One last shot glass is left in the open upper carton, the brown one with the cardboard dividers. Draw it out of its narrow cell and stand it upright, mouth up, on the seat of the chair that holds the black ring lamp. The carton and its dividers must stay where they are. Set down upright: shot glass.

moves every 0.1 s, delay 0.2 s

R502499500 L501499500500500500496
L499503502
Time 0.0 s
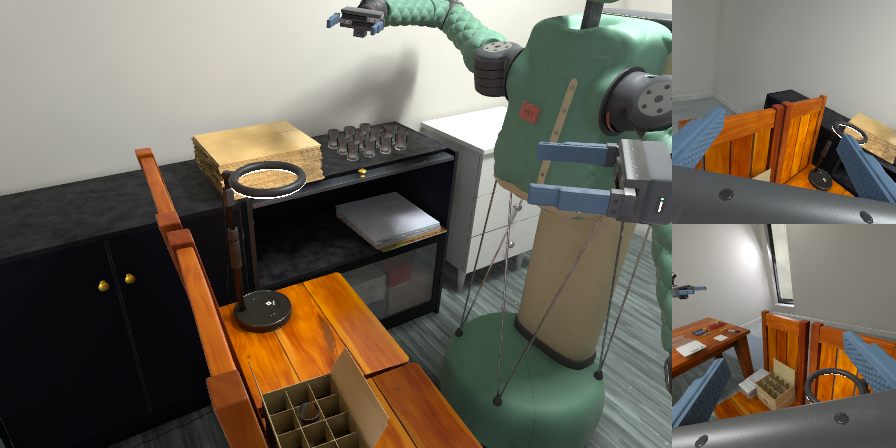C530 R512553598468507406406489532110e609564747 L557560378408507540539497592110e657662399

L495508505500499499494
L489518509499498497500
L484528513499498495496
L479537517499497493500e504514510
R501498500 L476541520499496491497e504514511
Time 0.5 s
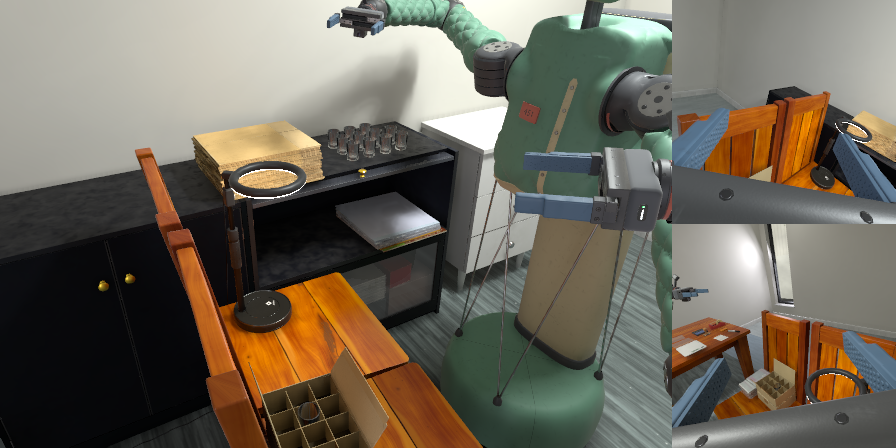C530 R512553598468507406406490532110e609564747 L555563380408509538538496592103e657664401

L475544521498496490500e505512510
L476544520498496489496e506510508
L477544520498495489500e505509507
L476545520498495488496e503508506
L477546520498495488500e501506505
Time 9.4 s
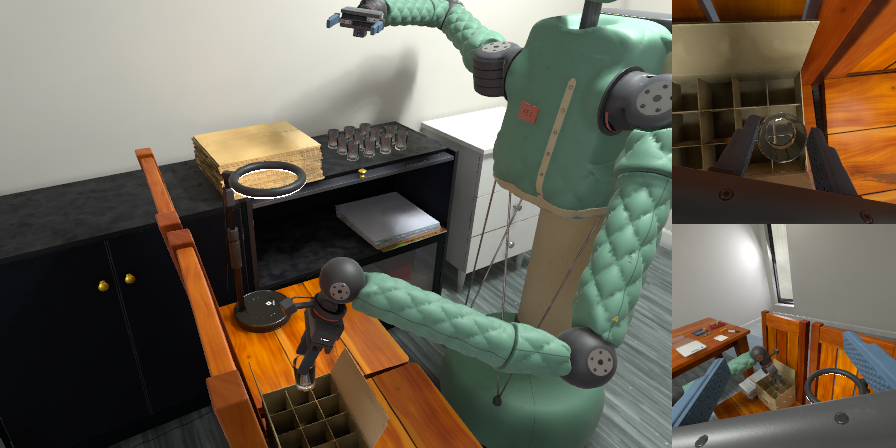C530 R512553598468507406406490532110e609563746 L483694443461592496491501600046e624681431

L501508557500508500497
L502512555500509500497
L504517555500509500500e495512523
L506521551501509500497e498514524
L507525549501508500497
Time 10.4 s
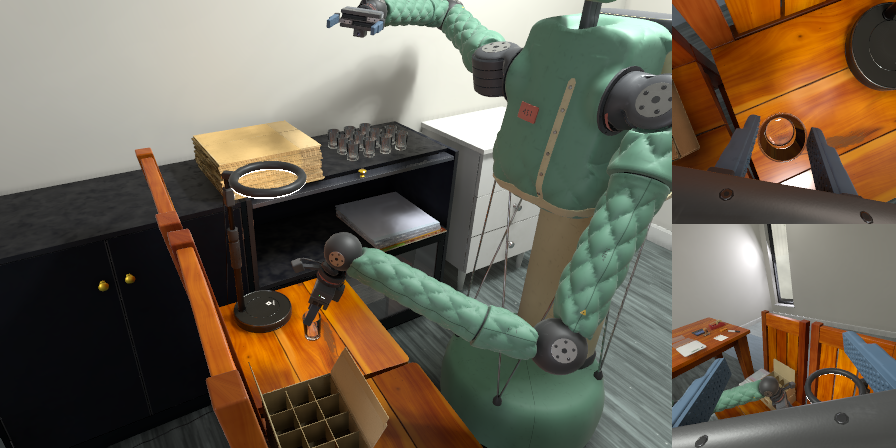C530 R512553598468507406406490532110e609563746 L486711498462592507519500598046e620691449

L504532513e505509514
L503527508e503507512
L502522504
L502517502
L501512500
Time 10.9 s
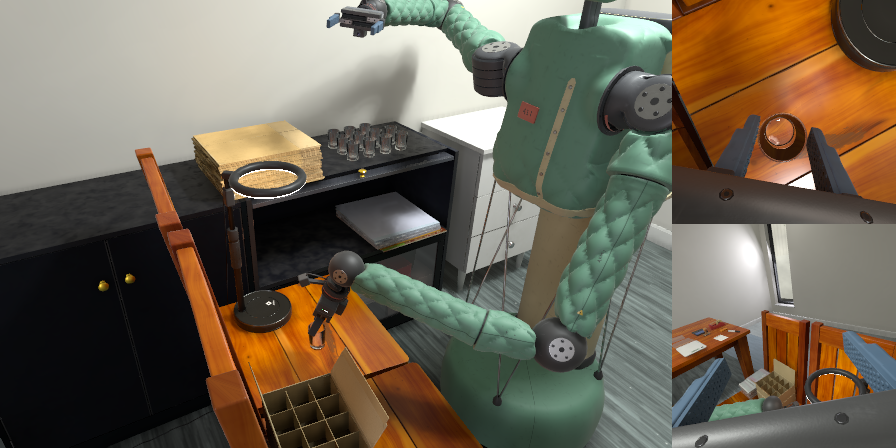C530 R512553598468507406406490532110e609563746 L487730508462592510524500597046e624696456

L501508499500500500497
L501506500
L501503500
L501502500
L501500500500500500497
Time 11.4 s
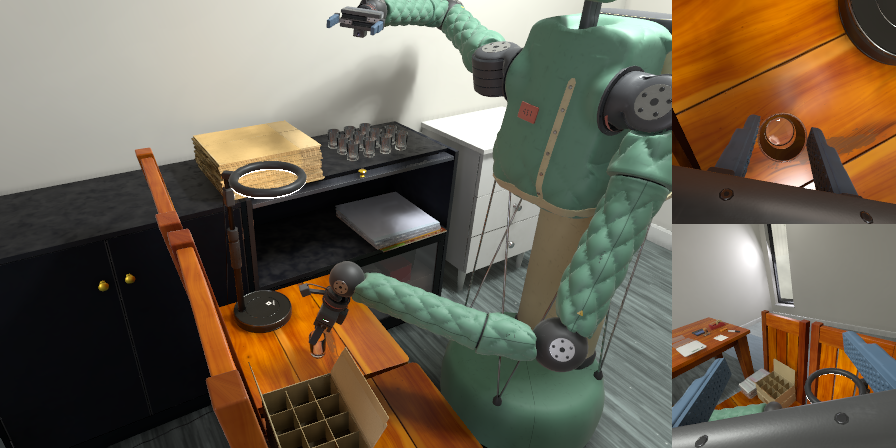C530 R512553598468507406406490532110e609563746 L488737508462592509524500597046e625697457

L501499500500500500497
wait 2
L500499500
L500500500500500500517
L501501500
hold
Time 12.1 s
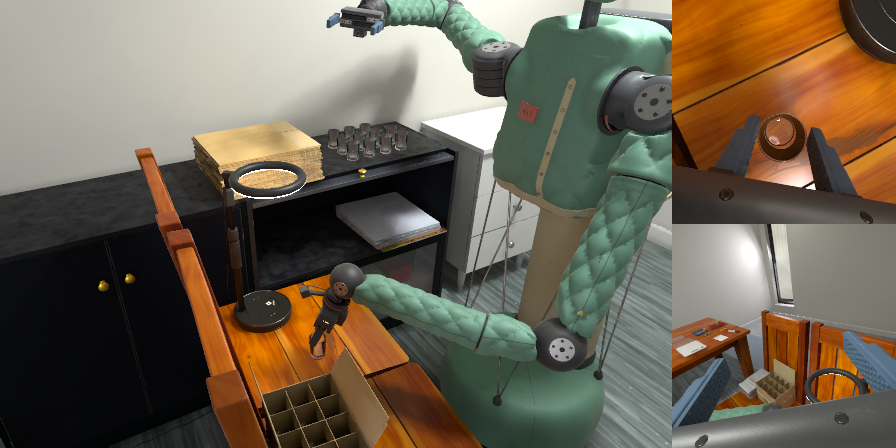C530 R512553598468507406406490532110e609563746 L488738509462592510524500597046e625697457

hold
L500497499500500500516
L501492499
L502486499
L504478500
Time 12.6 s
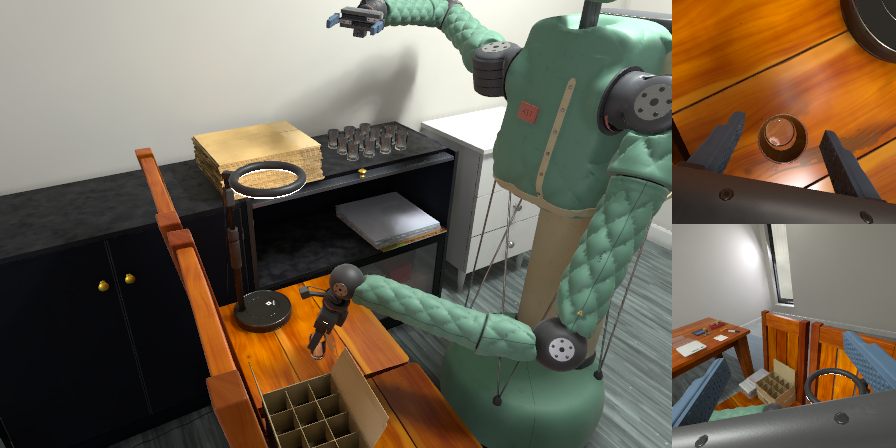C530 R512553598468507406406490532110e609563746 L488739509462592509524500597074e625697457

L506470499
L509463498e498496494
L512458496500500499500e498496493
L515456496500500498500
L516456496
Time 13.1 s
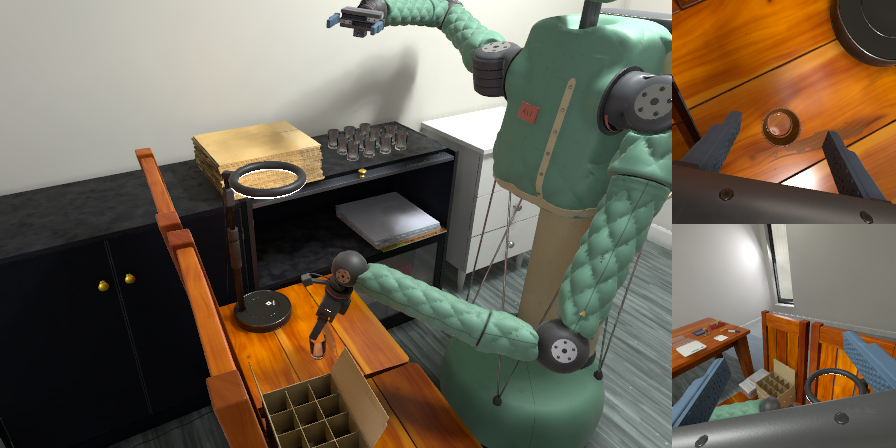C530 R512553598468507406406490532110e609563746 L490727508462592509524500597079e625696454

L514463497499500498500
L512470497
L509478498
L507484498e496492490
Le495493492
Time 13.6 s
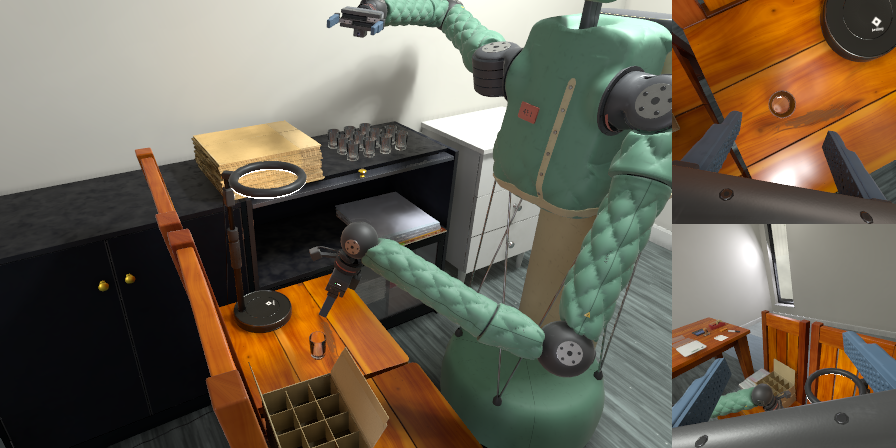C530 R512553598468507406406490532110e609563746 L497707506464593508524500597079e624693449

L502497499
hold
L501498500
hold
hold
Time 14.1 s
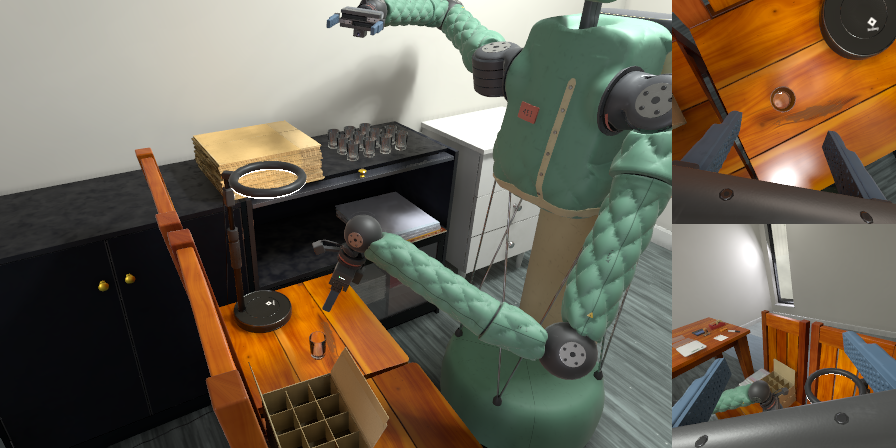C530 R512553598468507406406490532110e609563746 L498703506465593508524500597079e624691446

hold
hold
hold
hold
hold
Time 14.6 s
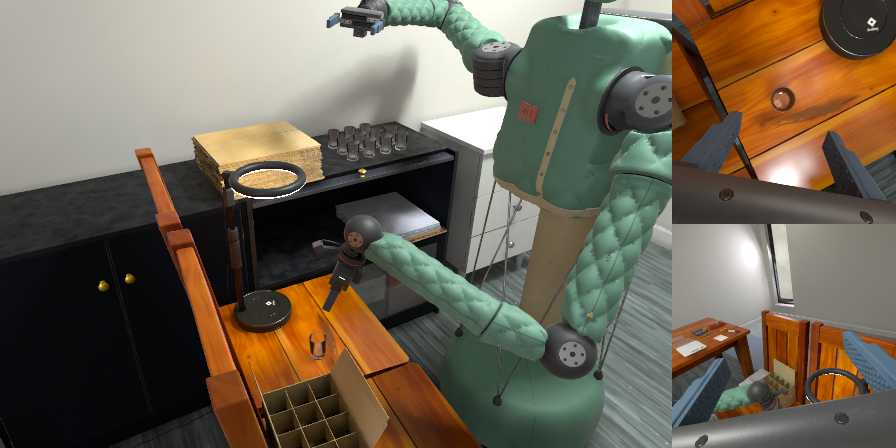C530 R512553598468507406406490532110e609563746 L498703506465593508524500597079e624691446

hold
hold
hold
hold
hold
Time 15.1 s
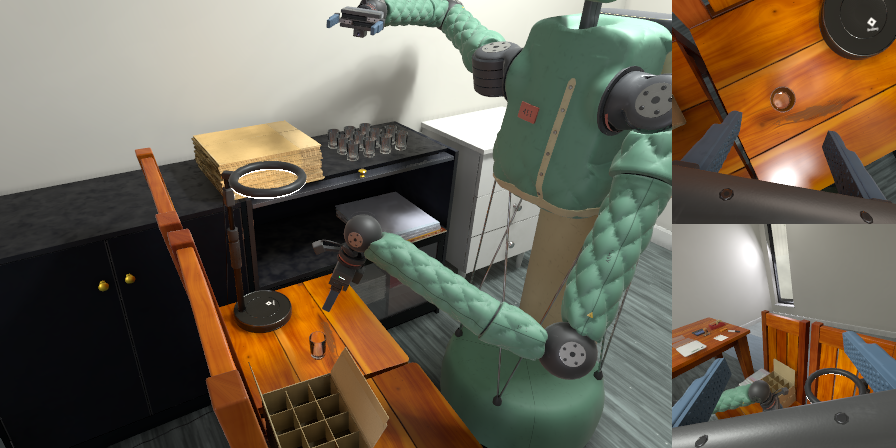C530 R512553598468507406406490532110e609563746 L498703506465593508524500597079e624691446

done
